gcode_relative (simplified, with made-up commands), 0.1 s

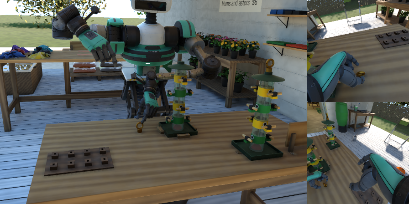R 560 -298 364, -20 38 -90, 88 48 1, 45, tips 15 6 125, 15 88 126, 7 43 74, -10 40 66, -21 39 59. L 425 -138 68, 8 -43 -90, -98 -19 0, 25, tips 15 -19 125, 15 -74 125, 7 -44 74, -10 -40 66, -22 -39 60. Base. Camera 1602 -411 546, -92 26 -31, 26 96 3

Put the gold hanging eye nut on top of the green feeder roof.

T1 G91 G1 X0.0 Y0.0 Z0.0 A0.0 B0.0 C0.0 S45.1
T2 G91 G1 X0.5 Y-0.3 Z-13.3 A0.0 B0.0 C0.0 S24.3
